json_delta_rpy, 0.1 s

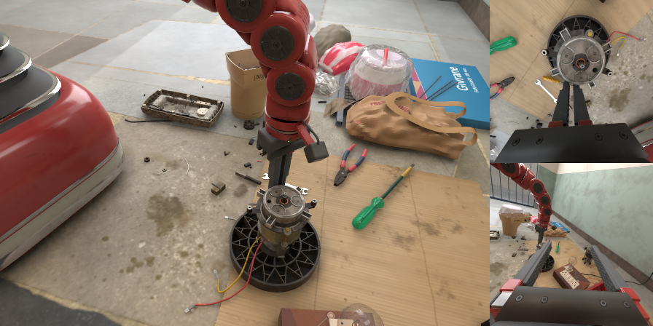R 677 -184 389, 32 94 -7, 93 -30 21, 80. L 643 232 145, 0 0 -100, -47 -88 0, 6. Camera 772 -127 572, -35 62 -70, 86 51 2

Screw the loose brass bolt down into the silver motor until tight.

{"left": {"position": {"x": 1.5, "y": 1.6, "z": 0.0}, "rotation": {"roll": -0.1, "pitch": 0.0, "yaw": -11.7}, "grip": 0.01}}
